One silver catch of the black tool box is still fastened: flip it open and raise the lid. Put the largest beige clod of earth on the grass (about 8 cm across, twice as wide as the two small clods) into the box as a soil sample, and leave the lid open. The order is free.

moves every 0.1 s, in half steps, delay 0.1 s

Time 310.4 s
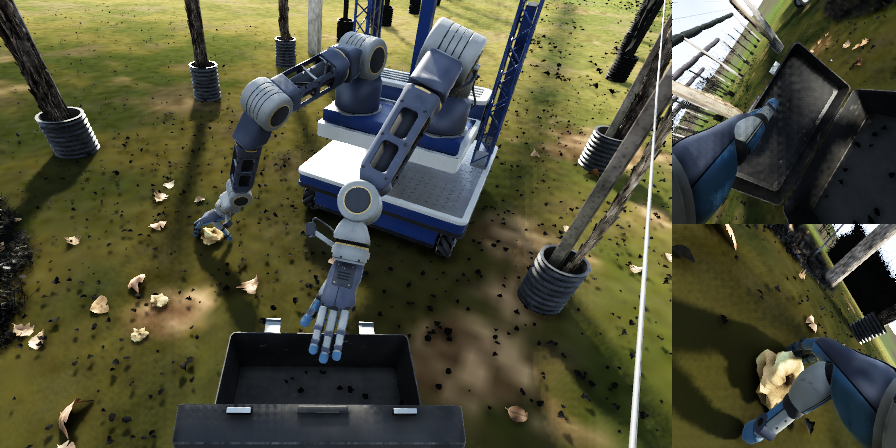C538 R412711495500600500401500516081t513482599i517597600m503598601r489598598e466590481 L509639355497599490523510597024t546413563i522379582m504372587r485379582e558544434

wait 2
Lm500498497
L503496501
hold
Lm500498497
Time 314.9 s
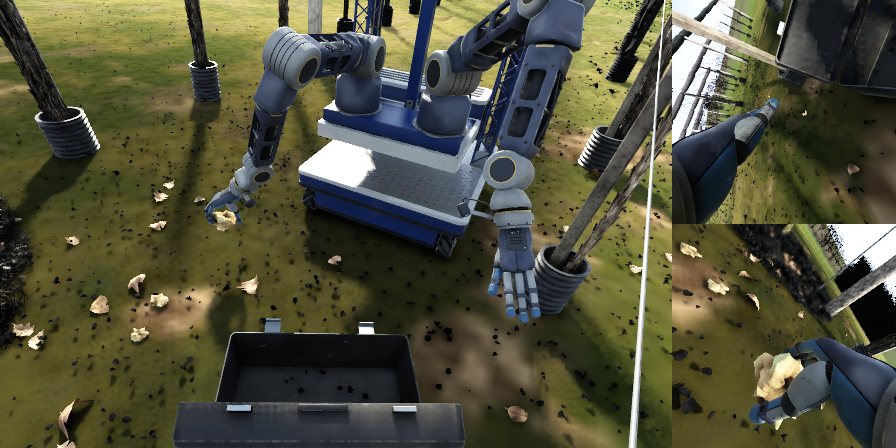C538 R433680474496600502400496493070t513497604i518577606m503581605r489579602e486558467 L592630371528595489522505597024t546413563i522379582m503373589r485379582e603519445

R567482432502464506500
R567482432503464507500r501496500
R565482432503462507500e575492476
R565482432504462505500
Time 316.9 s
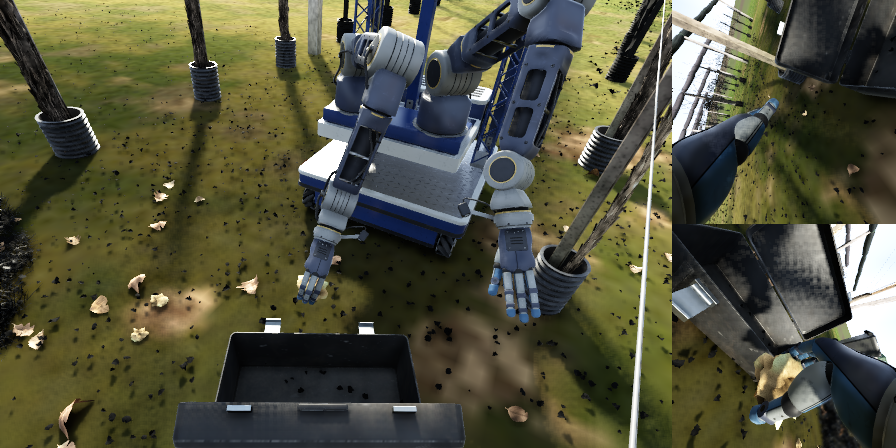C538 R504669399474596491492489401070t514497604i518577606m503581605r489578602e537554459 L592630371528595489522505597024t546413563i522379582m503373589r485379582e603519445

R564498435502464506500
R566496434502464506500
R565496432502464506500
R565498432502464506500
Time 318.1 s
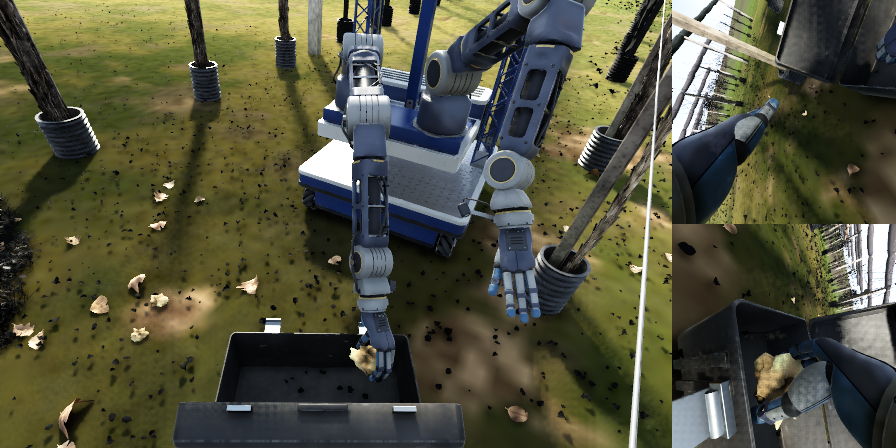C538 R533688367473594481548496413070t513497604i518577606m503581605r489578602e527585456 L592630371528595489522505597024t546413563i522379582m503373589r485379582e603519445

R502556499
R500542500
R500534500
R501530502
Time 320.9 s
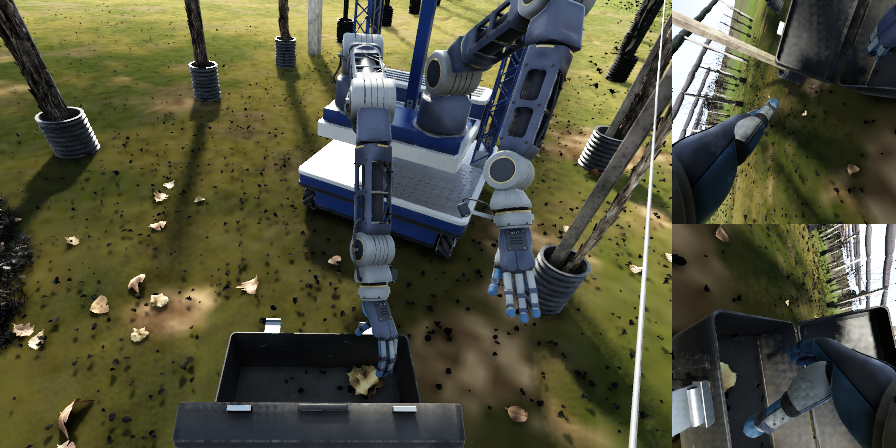C538 R533672369473594480548495413081t513486602i518592602m504593603r489593601e528569456 L592630371528595489522505597024t546413563i522379582m503373589r485379582e603519445

R486418555
R483436576e522398521
R480452588
R477462593
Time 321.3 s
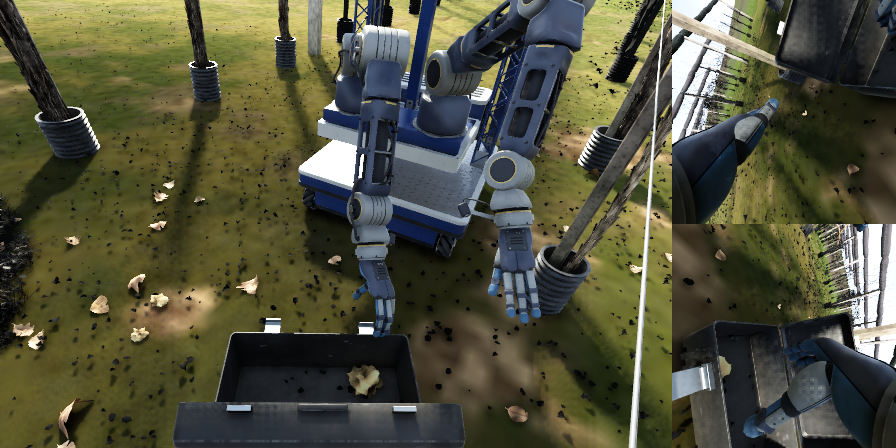C538 R530657384474594480548495413081t513486602i518592602m504593603r489593601e532547460 L592630371528595489522505597024t546413563i522379582m503373589r485379582e603519445

R476466594
R477468591
R478470584
R482476568
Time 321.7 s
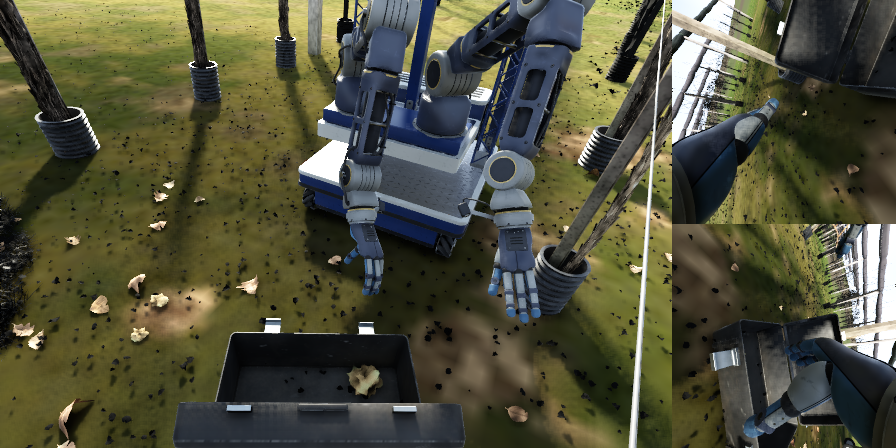C538 R525650403474594480548495413081t513486602i518592602m504593603r489593601e533533466 L592630371528595489522505597024t546413563i522379582m503373589r485379582e603519445

R490482549
R493490526
hold
hold
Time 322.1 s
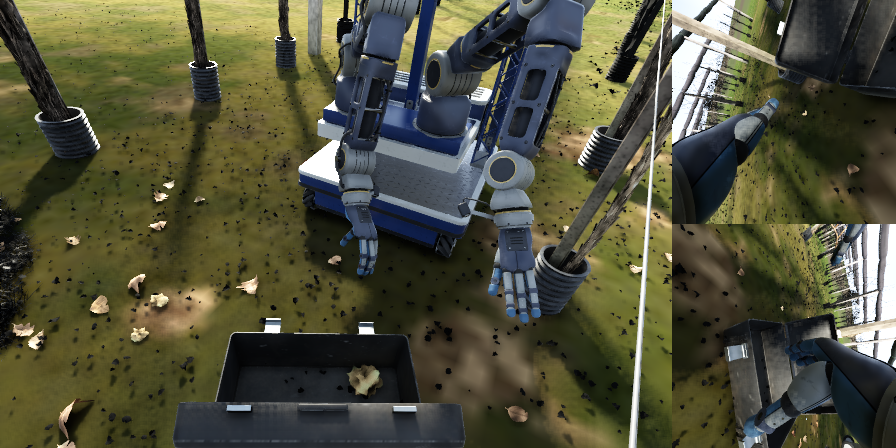C538 R523648410473594481548496413081t513486602i518592602m504593603r489593601e533529468 L592630371528595489522505597024t546413563i522379582m503373589r485379582e603519445

hold
hold
hold
hold
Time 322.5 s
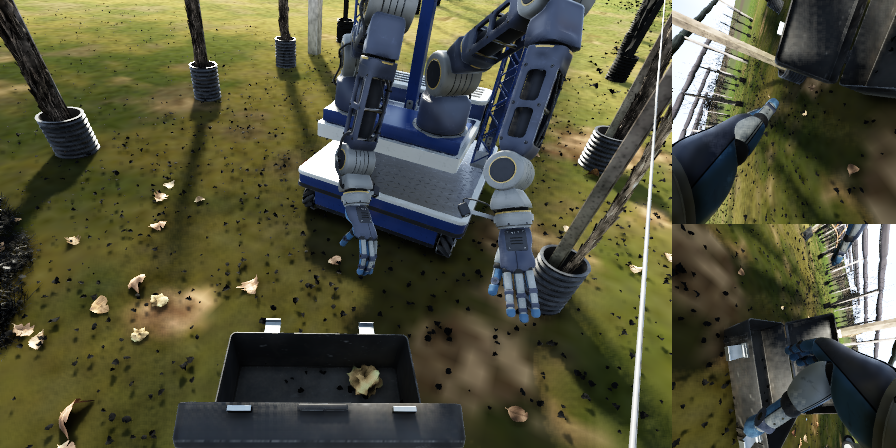C538 R523648409473594481548496413081t513486602i518592602m504593603r489593601e533529468 L592630371528595489522505597024t546413563i522379582m503373589r485379582e603519445

hold
hold
hold
hold
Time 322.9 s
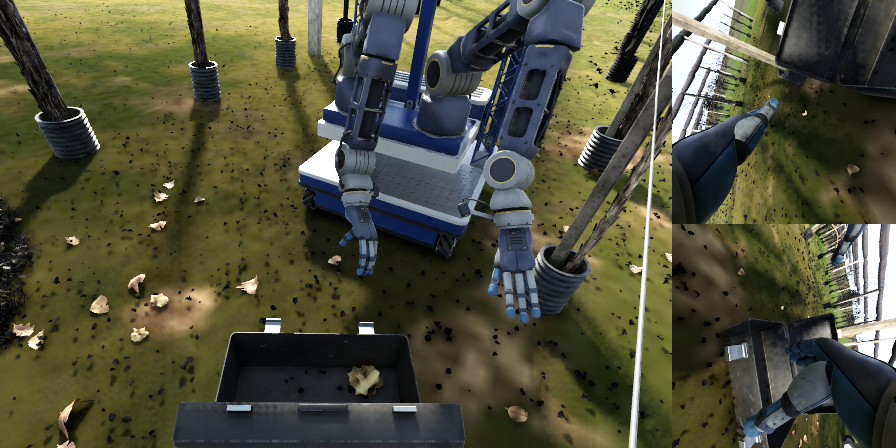C538 R523648409473594481548496413081t513486602i518592602m504593603r489593601e533529468 L592630371528595489522505597024t546413563i522379582m503373589r485379582e603519445

done
